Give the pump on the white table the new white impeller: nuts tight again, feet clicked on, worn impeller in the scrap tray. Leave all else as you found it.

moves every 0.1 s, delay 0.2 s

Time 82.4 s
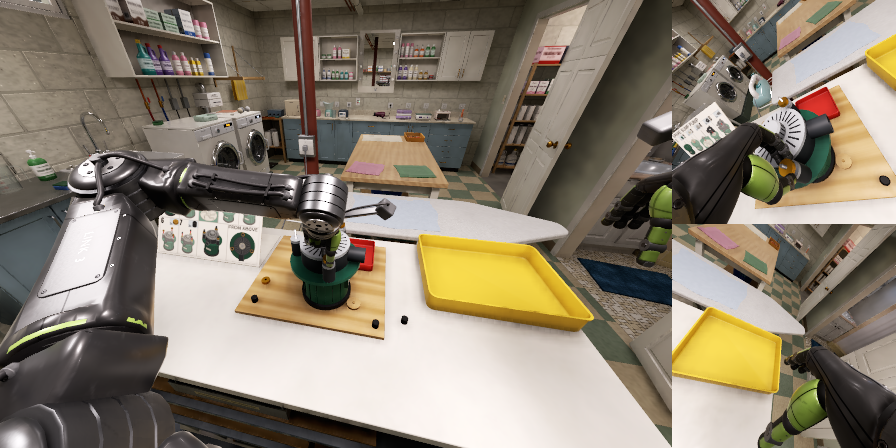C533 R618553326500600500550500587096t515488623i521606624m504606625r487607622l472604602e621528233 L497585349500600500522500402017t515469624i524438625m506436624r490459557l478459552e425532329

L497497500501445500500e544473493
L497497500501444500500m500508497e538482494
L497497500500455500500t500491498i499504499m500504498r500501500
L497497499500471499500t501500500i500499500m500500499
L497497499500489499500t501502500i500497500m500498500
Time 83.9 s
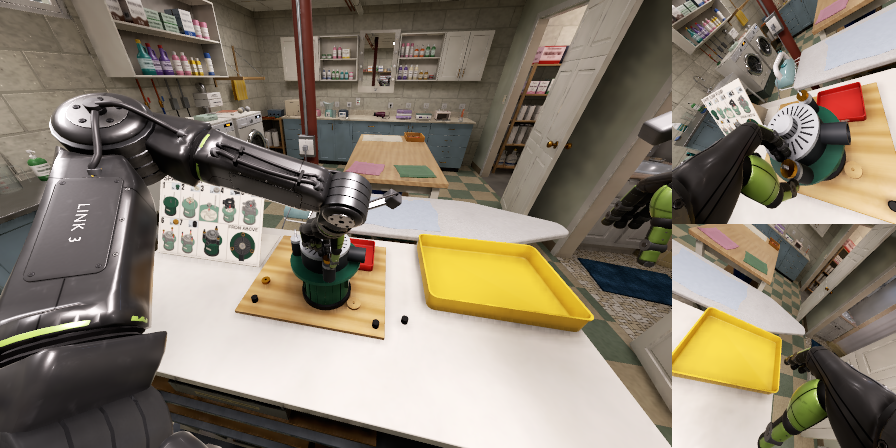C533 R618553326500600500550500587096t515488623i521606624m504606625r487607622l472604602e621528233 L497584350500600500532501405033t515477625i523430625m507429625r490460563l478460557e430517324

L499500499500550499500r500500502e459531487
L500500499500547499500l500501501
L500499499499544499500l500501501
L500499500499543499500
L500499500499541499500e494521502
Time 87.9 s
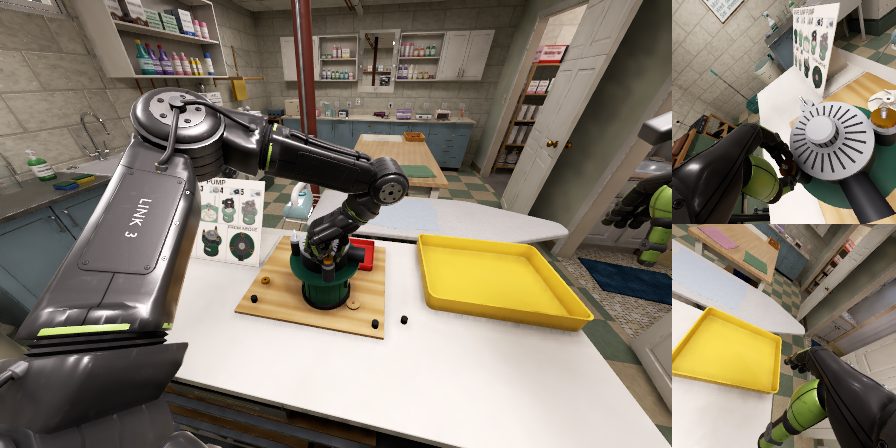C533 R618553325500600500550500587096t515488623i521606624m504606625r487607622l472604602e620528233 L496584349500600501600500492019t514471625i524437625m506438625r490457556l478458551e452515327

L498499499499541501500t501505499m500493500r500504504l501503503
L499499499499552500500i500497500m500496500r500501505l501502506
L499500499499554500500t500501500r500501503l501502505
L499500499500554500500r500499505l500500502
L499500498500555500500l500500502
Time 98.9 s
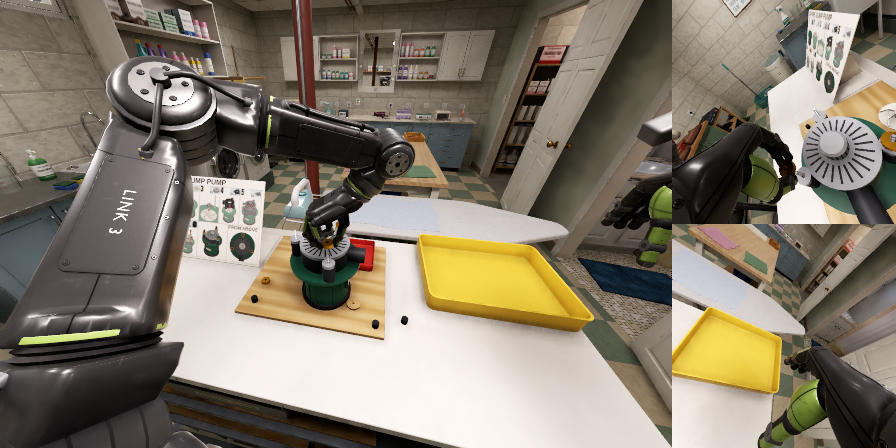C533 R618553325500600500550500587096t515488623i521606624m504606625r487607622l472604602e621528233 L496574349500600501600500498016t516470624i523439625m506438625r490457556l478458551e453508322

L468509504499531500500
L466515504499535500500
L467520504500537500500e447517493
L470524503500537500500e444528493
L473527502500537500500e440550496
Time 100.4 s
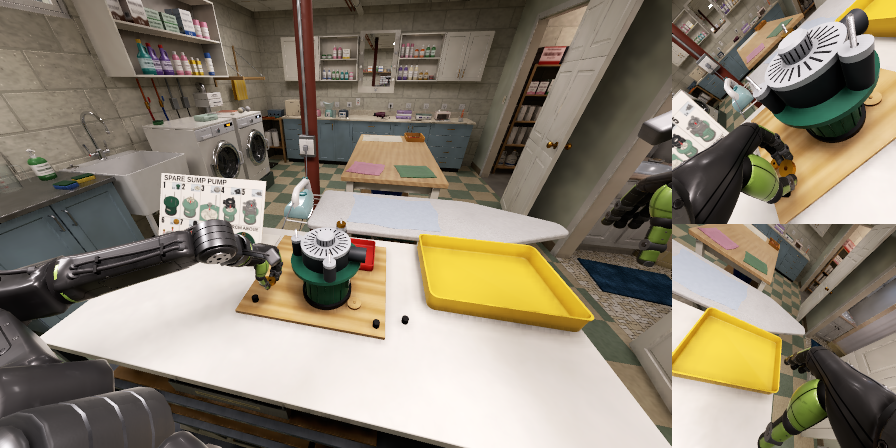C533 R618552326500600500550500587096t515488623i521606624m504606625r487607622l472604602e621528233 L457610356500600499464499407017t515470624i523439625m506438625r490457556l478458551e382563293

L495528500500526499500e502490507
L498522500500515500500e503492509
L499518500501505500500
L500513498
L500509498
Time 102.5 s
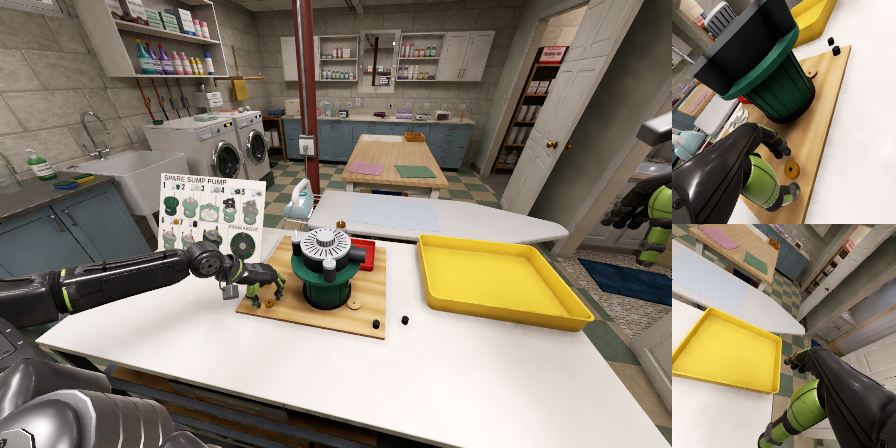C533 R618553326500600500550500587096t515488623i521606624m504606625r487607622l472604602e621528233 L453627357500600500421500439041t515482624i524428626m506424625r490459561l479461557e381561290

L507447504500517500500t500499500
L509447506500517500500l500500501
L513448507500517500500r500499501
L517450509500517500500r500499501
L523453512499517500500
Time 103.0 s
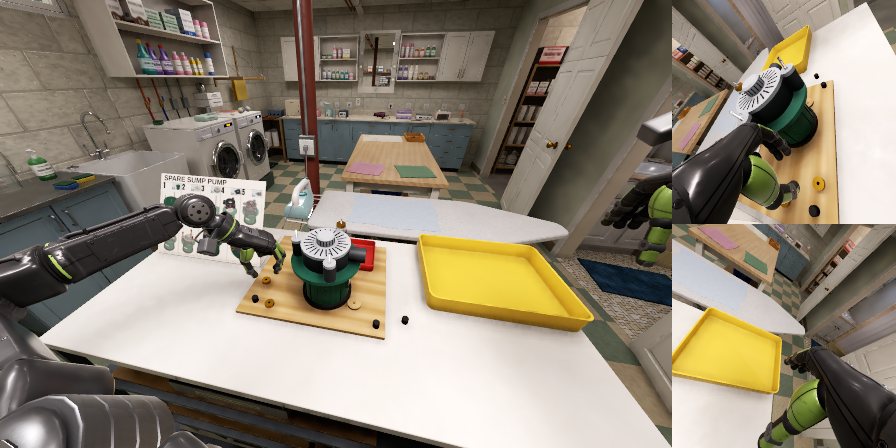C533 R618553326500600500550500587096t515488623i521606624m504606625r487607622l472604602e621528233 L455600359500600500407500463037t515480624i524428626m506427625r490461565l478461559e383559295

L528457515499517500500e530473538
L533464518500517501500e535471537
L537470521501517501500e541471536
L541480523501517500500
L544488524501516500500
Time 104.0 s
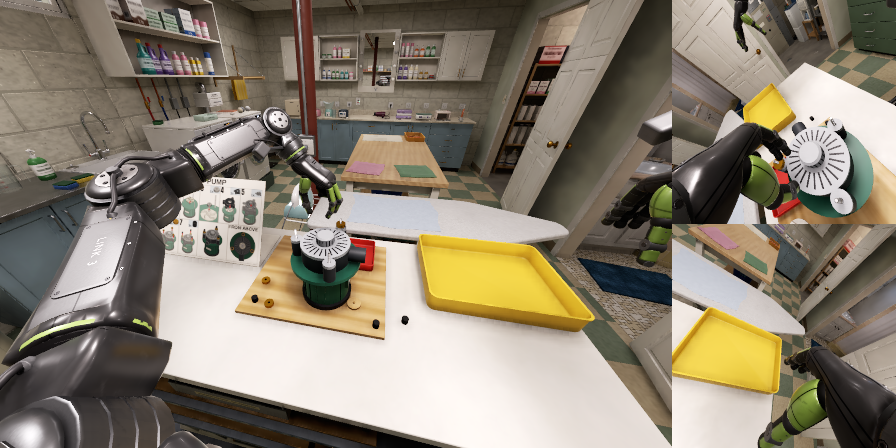C533 R618553326500600500550500587096t515488623i521606624m504606625r487607622l472604602e621528233 L493571380500600499404501528037t515479624i524428626m506427625r490460566l478461560e426538332

L513505506501506500500
L505502502
hold
hold
hold
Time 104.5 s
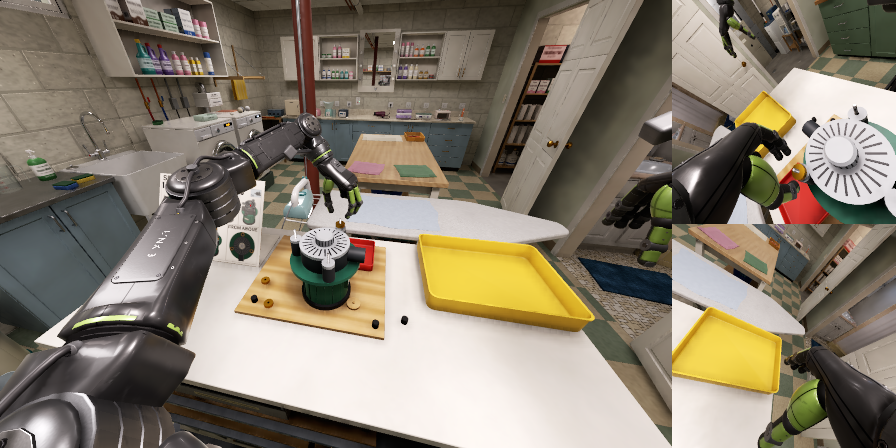C533 R618553325500600500550500587096t515488623i521606624m504606625r487607622l472604602e621528232 L504575386501600500409501542037t515479624i524428626m506427625r490460566l478461560e445540336

hold
L501503498e503499501
L502508496500500501500e501500500
L501514496
L500518498t500494500i500507500m500506500
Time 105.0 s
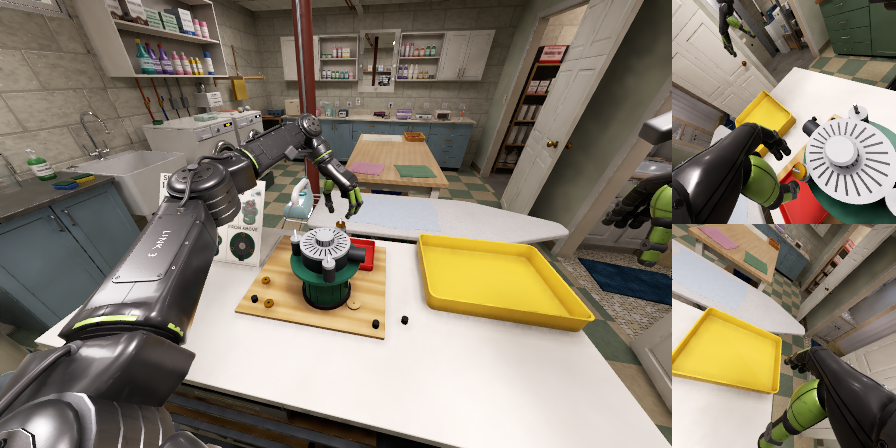C533 R618552325500600500550500587096t515488623i521606624m504606625r487607622l472604602e621528232 L504575386501600500409500542037t515479624i524428626m506427625r490460566l478461560e446540337

L499516499t500488500i500513500m500512500
L499511499t500489500i500512500m500512500
L499505498t500491500m500505500
Lt500500499i500503499m500502500
Lt502490496i499507497m500504498r500500499l501500499
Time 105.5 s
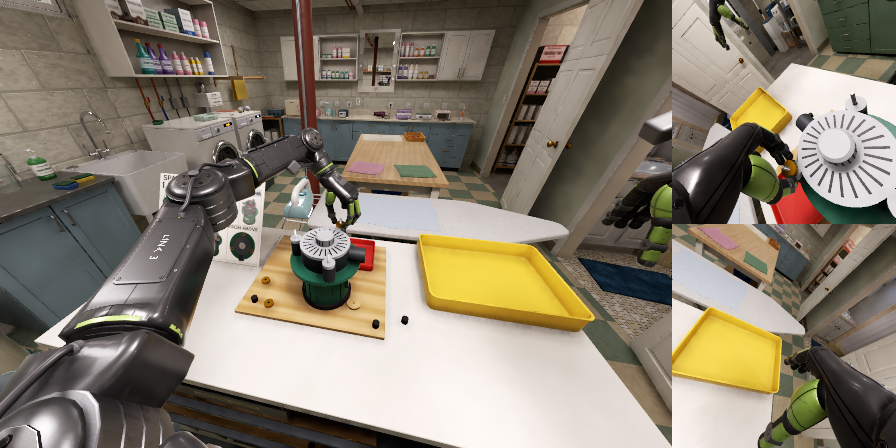C533 R618552325500600500550500587096t515488623i521606624m504606625r487607622l472604602e621528232 L504584386500600500409500542020t515472625i524437626m506437625r490460566l478461560e444543337

Lt503479493i498512496m500509496r500500497l501500497
Lt504472490i497515495m499511495
L499499498500499500500i497514495r500500497
L500499498500493500500t504473490i497515495r500500497l500500498
L500500499500484500500m500511495l500500498
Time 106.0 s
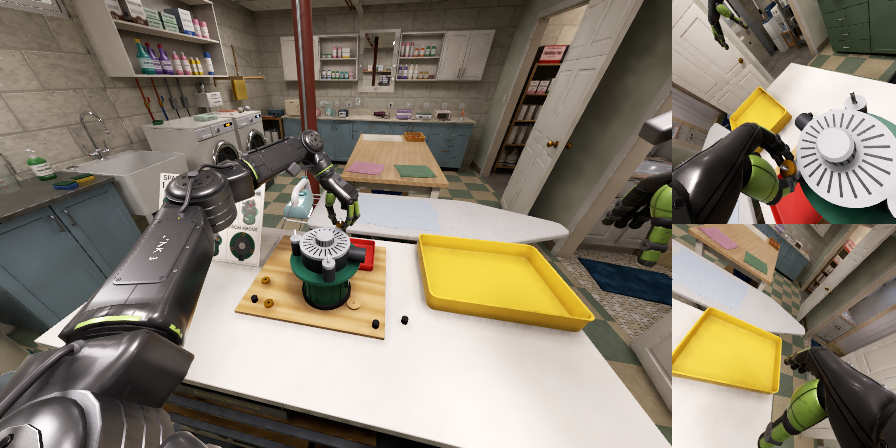C533 R618552325500600500550500587096t515488623i521606624m504606625r487607622l472604602e621528232 L504585386500600500409500542017t514471624i524439626m506439625r490460563l479460557e443543337

L500500499500469500500r500500497l501499498e466495491
L499500498501455500500r500500497l501499498
L499501498501452499500e463484485
L499501498500456499500r500499498l500500498
L499501498500458500500e488477488
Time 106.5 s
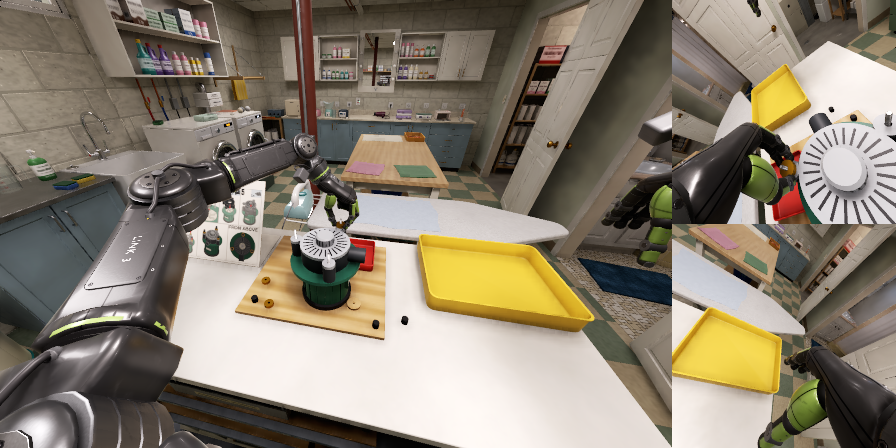C533 R618553325500600500550500587096t515488623i521606624m504606625r487607622l472604602e621528233 L504585386499600500400499508016t514470624i524440626m505439624r490460560l479460554e429541333

L500501498500459500500
L499501498501460500500t506474491r499499499l500499499
L499501498500460501500e510484498
L499501498500459501500e515496505
L499501498500457501500t505475491i496516494r500499499l500499499e519504509
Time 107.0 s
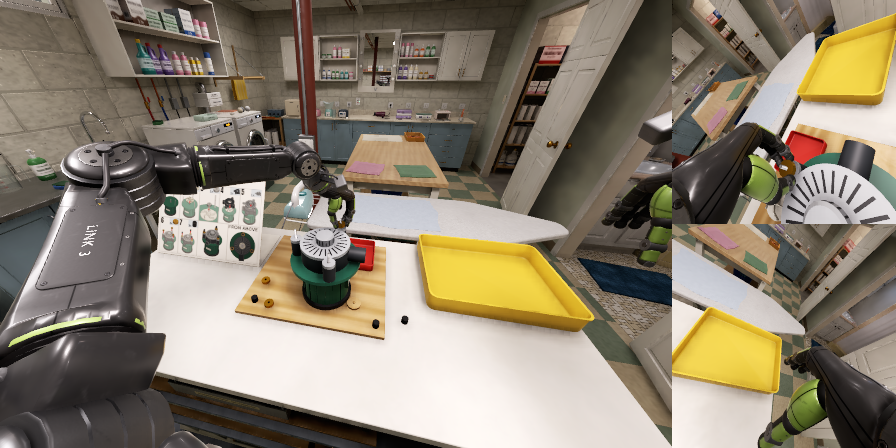C533 R618553325500600500550500587096t515488623i521606624m504606625r487607622l472604602e621528233 L505584386500600500426500432015t513470624i525440626m505439625r491459557l479460552e423529327

L499500498500453501500
L499500498501447502500
L499500498501444502500
L499499499501444501500
L499498499500444501500e557501505
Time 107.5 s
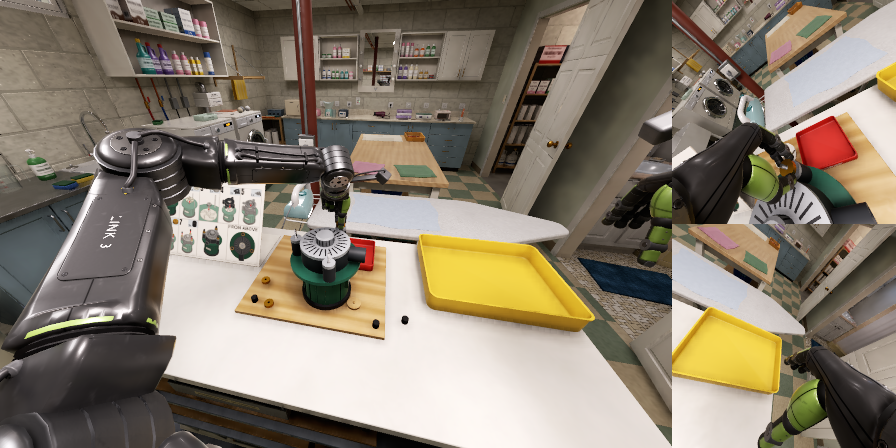C533 R618552325500600500550500587096t515488623i521606624m504606625r487607622l472604602e621528233 L505584386501600500511500401015t515469624i524439626m505438625r490458556l478458551e436525330

L499498499500445501500
L499498499501447501500e556511500
L499497498501449501500t502478492i498514494m500510496r500499500
L499497498501460500500t501491497i499506498m500504498
L499497498501475500500t500501500i500499500m500499500r500501500
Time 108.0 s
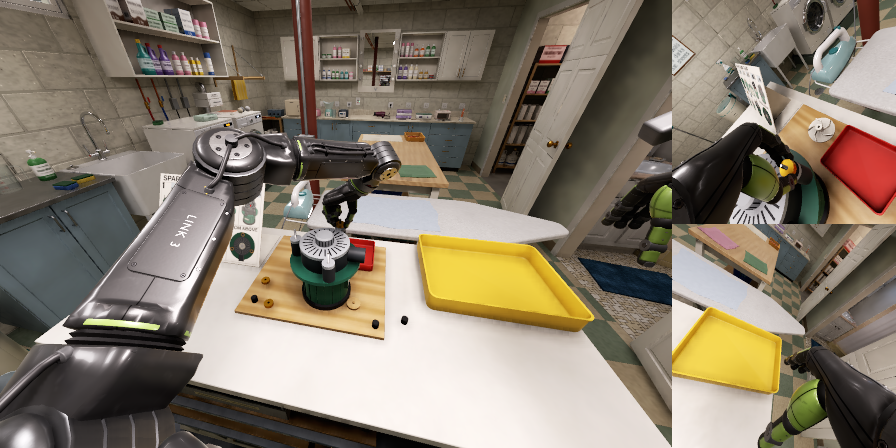C533 R618553325500600500550500587096t515488623i521606624m504606625r487607622l472604602e621528232 L504585386500600500591500459016t516470624i524439626m505439625r490458556l478458551e464527332

L499497498500494500500t500503500i499497500m500498500r500501500
L499498498500510500500t500505500i499496500m500496500
L498498499500527500500t500509500i499490499m500492499r500500503l500502503e479484500
L498500499499543500500t500505500m501492500r500501504l500501503
L498501499499551500500i500495499m501496500r500501507l501502505
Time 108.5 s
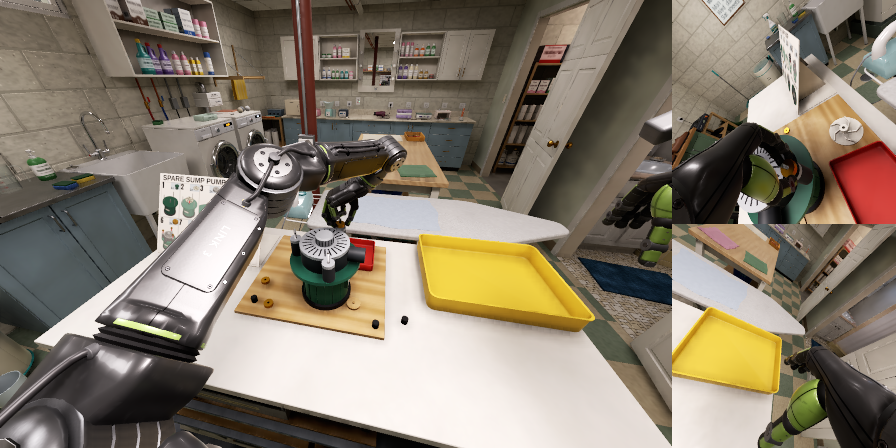C533 R618552325500600500550500587096t515488623i521606624m504606625r487607622l472604602e620528232 L504585385500600500600500495021t515472624i524435626m505436625r490458556l478458551e472531332

L498501499499554500500i500501500l500501503e452487498
L498500499499554500500r500500504l500500503
L499500498499554499500l500500502
L500500499499555499500r500500502e450507495
L500500499499554499500l500500501
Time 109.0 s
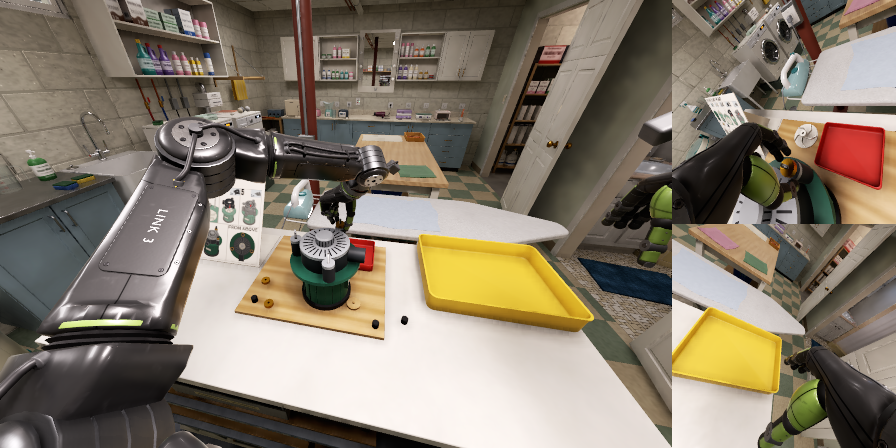C533 R618553325500600500550500587096t515488623i521606624m504606625r487607622l472604602e621528233 L504585386499600500553500415034t515478624i524428626m506429625r490459563l478460556e448523331

L500500499499551499500l500500501
L499500499499546499500r500500501
L499500499500544499500e479517498
L499500500500542499500l501501501
L499499500499540499500t499500501
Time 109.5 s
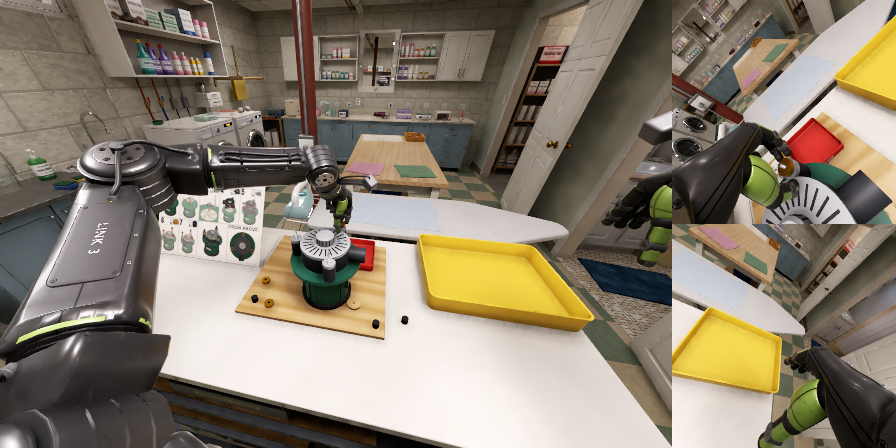C533 R618552325500600500550500587096t515488623i521606624m504606625r487607622l472604602e621528233 L505585385499600499466499406033t515478624i524429626m506429625r490459565l478460558e425531329

L500499500499541500500e503531510
L500499500499542500500e513536514
L499500500499544500500e523533515
L500499499500548500500
L500499499500549500500t500493500i500506500m500504501
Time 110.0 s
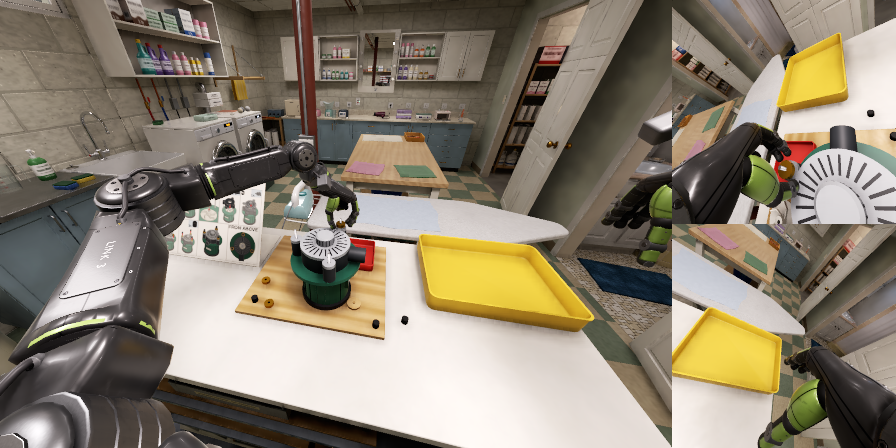C533 R618552326500600500550500587096t515488623i521606624m504606625r487607622l472604602e621528233 L505584386499600500406499466033t515478625i524429626m506429625r490459566l479461559e424544332

L501498498500539499500t500487500i500513500m500511501
L501497498500524500500t500493500m500512500
L500498498500506500500t500499499m500506499
L500499498500489501500t500491497
L499499499501470501500t501478494i499506497m500505497r500500498l500500498e470498495
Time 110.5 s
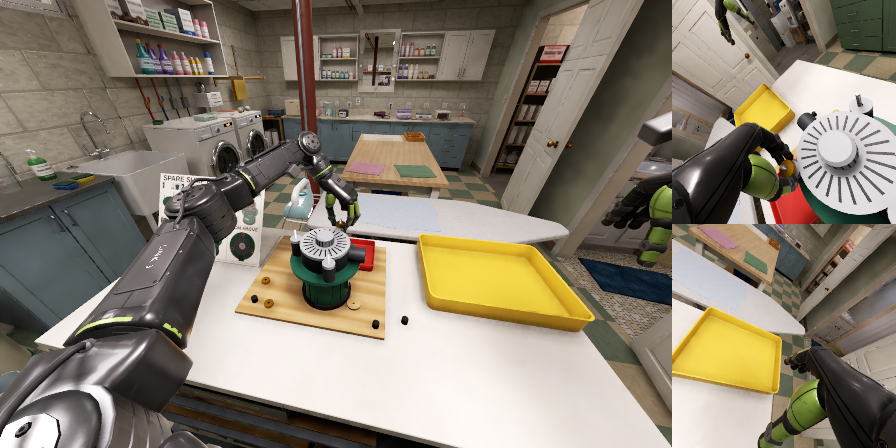C533 R618553325500600500550500587096t515488623i521606624m504606625r487607622l472604602e621528232 L504585386500600500408500539019t516472626i524439626m506437626r490459566l479461559e442550337

L499499499501456500500t503470490i498510496m499510495r500500497
L499499498501452499500t504468488i498512495m499513494l501500497
L500499498501454499500t504470489i497513495r500500497e472491489
L501499499500456500500t504472489m500516493r500500497l501499498
L501499499500456500500t508472489l500500498
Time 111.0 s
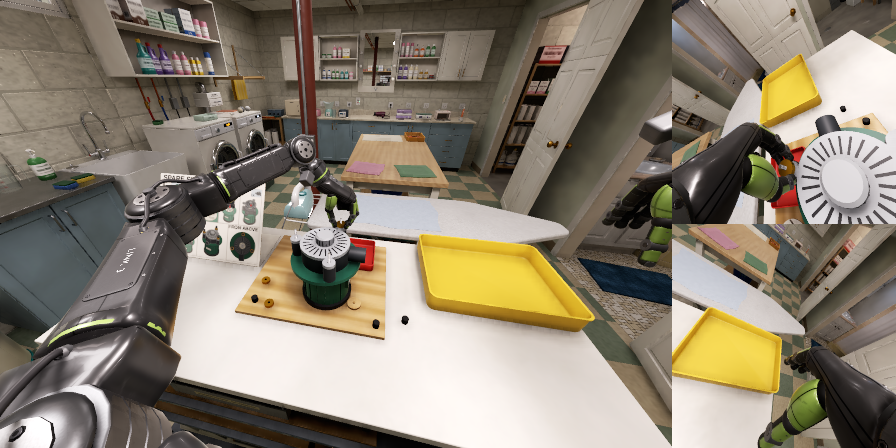C533 R618552325500600500550500587096t515488623i521606624m504606625r487607622l472604602e621528233 L504585386499600500402499482016t514469625i524440626m506437626r491460564l479461557e426549333

L500499499501455500500t510473490i498511496r499500497l500500498
L499499499500454500500i498512496l500500498
L499499499500453500500t508472489i498513495m498517492r500499497l500499498
L500499498501450501500r500499497l500499498
L499499498501447501500
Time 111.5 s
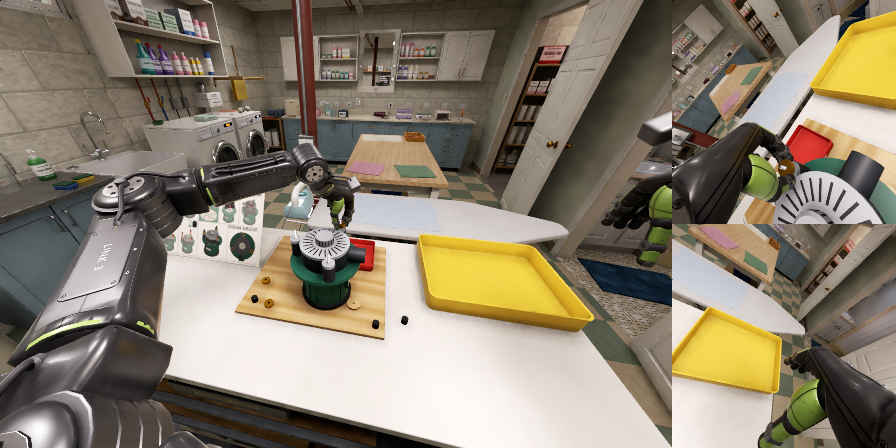C533 R618553326500600500550500587096t515488623i521606624m504606625r487607622l472604602e621528233 L505585386500600500448500415016t514469625i524440626m508436626r490460560l479461554e422543331

L499498499500445500500
L499498499500444501500i497515494r500499499l500499499e553490508
L499497498501444501500
L499497498501444501500e558488500
L499497498500446501500m499515493r499499499e559481493
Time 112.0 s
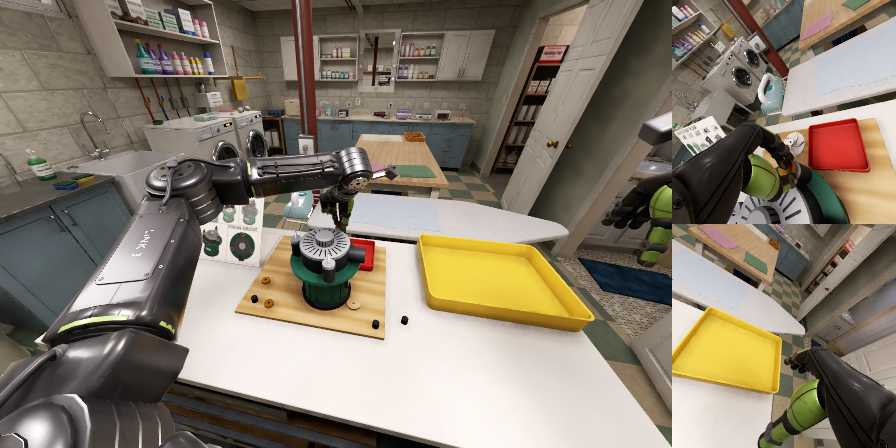C533 R618553325500600500550500587096t515488623i521606624m504606625r487607622l472604602e621528232 L505585386501600500543500410015t517469625i524439626m507437625r490459557l479459552e442537335

L499496498501447500500e558490491
L499495498501454500500t501484495i499508497m499508496r500499500e550505492
L499495498501469500500t500499500i500501500m500501500r501500500e537508494
L499495498501483500500t500502500i500498500m500498500e524503494
L499496498501493500500t500504500i499496500m501497500r500501500e514501496
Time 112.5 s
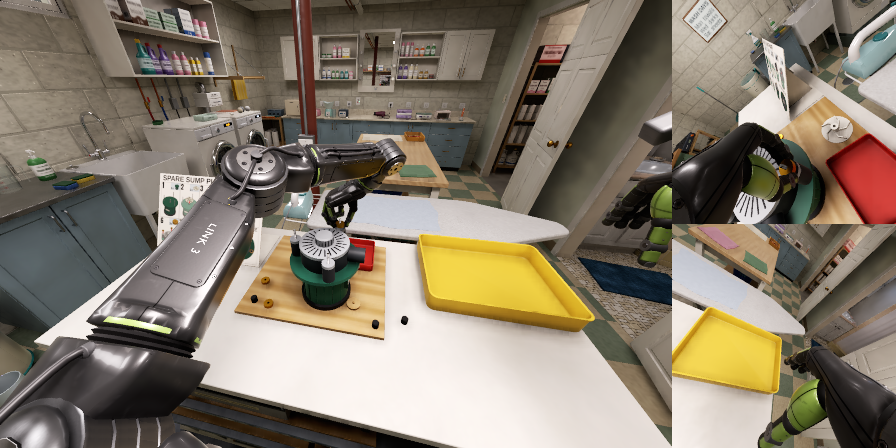C533 R618553325500600500550500587096t515488623i521606624m504606625r487607622l472604602e620528232 L504585385500600499599500486016t518469625i524439626m506437625r490457556l478459551e470533333

L499498498t499508499i500491499m500492499r500501502l500501501
Li499491499m500492499r500501504l500501504
Lt498504500i500495500m500496500l500501503
Lr500501506l501501505
Li500501500l500500503
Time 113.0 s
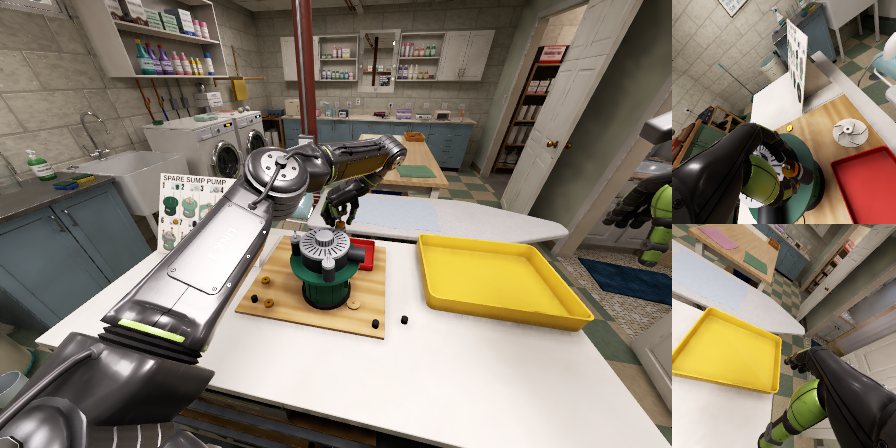C533 R618552325500600500550500587096t515488623i521606624m504606625r487607622l472604602e621528233 L504584386500600500600500502032t517477624i524430625m506429625r491459558l478459552e476533332

L498500499m500501500r499501505l500500503
Lr499500502
Lr500500502l500500502
Lr500500501
hold
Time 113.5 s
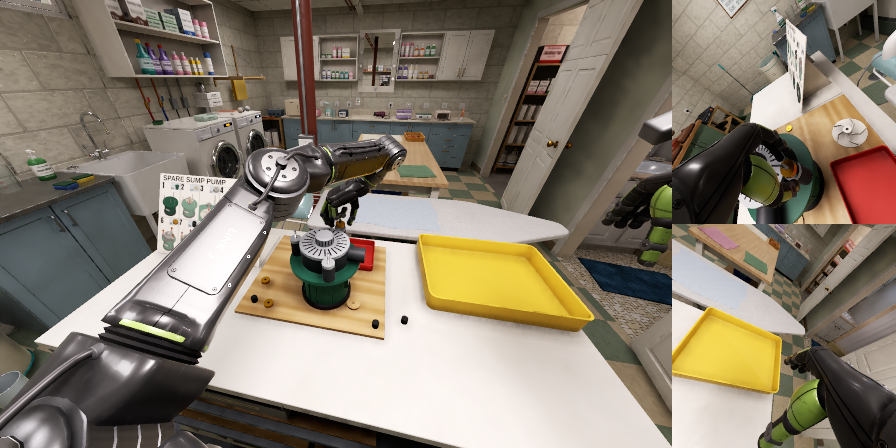C533 R618553325500600500550500587096t515488623i521606624m504606625r487607622l472604602e621528233 L504585386500600500600500502034t515478625i524429625m507429625r490460565l478460558e476533332

L498499499500501500500l501501501
L498499498500507500500
L498499498499515500500
L498500499499529500500
L498500499499543500500e462481500
L498500499499551500500
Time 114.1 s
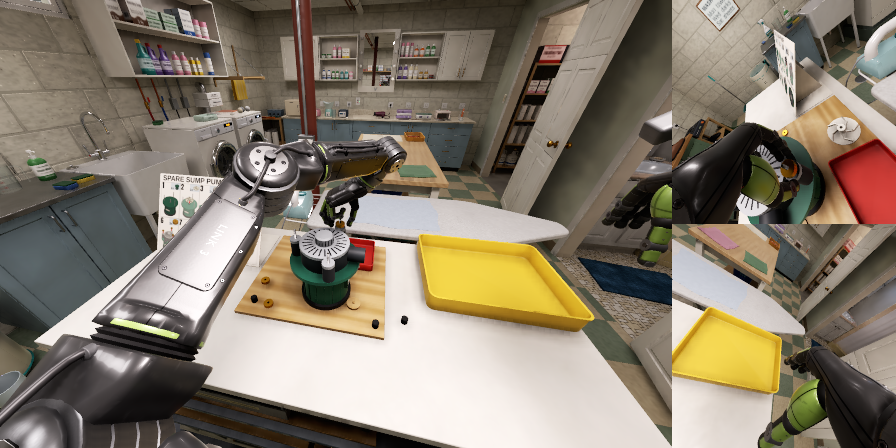C533 R618553325500600500550500587096t515488623i521606624m504606625r487607622l472604602e620528232 L504585386499600500599501485034t515478625i524429625m507429625r490460566l479461560e472532332

L498500498499554499500
L499500498499554499500e449495497
L499500499499554500500
L500501499499555500500e451508495
L500501498499555499500
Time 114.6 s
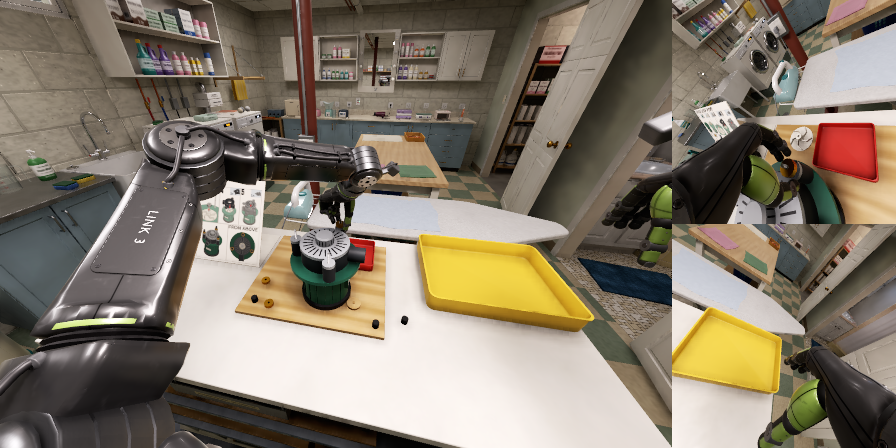C533 R618553325500600500550500587096t515488623i521606624m504606625r487607622l472604602e621528233 L504585386499600500542500409034t515478625i523429625m507429625r490460566l479461560e447524332

L499500498499550499500
L498501499499545499500t499500500e472517496
L499501500499543499500
L499500500499542499500
L500500500499541499500
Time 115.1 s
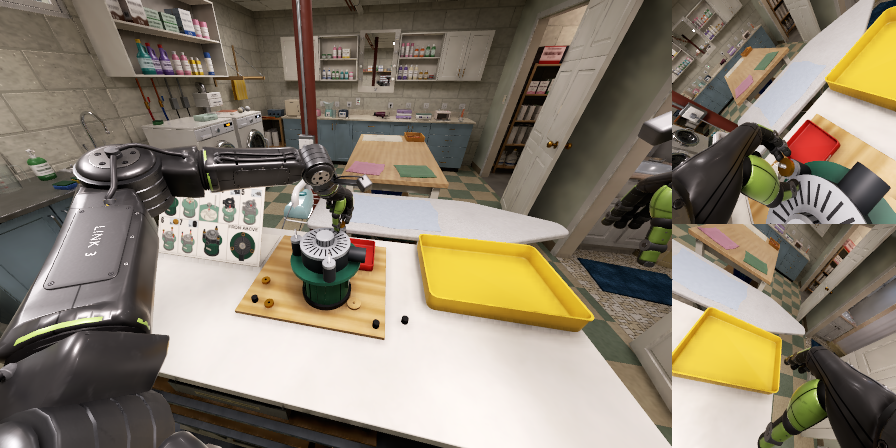C533 R618552325500600500550500587096t515488623i521606624m504606625r487607622l472604602e621528233 L505584385499600500449499414033t516477625i523429625m507429625r490460566l479461560e425531329

L500500500499541499500e505528510
L500500500500542500500e514535514
L499500500500544500500e524532515
L500499499499548500500
L500499498499549500500t500493500i500505500m500506500
